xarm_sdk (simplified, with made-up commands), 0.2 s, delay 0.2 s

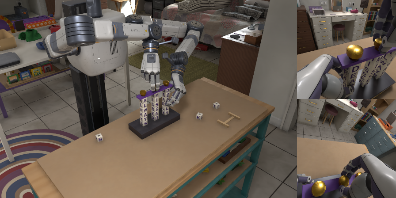R 479 -3 1013, 1 0 -100, 73 -68 1, 20, tips 15 28 124, 24 62 125, 7 62 125, -10 42 56, -22 42 51. L 481 66 907, -13 -63 -77, -98 21 0, 19, tips 15 -30 125, 24 -65 125, 6 -63 125, -10 -43 56, -22 -42 51. Base. Camera 1189 -668 1564, -63 56 -53, 67 74 -1
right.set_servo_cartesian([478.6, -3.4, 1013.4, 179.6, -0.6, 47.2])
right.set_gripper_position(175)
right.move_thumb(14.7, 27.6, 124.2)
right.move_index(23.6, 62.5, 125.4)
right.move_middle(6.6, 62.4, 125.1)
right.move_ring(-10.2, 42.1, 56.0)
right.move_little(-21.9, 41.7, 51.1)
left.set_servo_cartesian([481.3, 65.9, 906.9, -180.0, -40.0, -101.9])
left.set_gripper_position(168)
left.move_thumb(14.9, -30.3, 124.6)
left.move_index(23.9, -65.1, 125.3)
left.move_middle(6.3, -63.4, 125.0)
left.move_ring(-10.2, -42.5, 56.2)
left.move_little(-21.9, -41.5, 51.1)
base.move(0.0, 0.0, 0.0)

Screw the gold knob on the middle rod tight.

right.set_servo_cartesian([478.1, -3.2, 1013.8, 179.9, -0.1, 14.1])
right.set_gripper_position(60)
right.move_index(23.6, 63.0, 125.4)
right.move_middle(6.6, 63.0, 125.1)
right.move_ring(-10.4, 42.2, 55.9)
right.move_little(-21.7, 42.0, 50.7)
left.set_servo_cartesian([481.1, 66.0, 907.0, -179.8, -40.0, -101.8])
left.set_gripper_position(36)
left.move_thumb(17.0, -52.1, 116.9)
left.move_index(22.1, -53.4, 121.7)
left.move_middle(5.8, -53.2, 121.0)
left.move_ring(-10.3, -42.8, 56.1)
left.move_little(-21.4, -41.5, 51.5)
base.move(0.0, -0.2, 0.0)
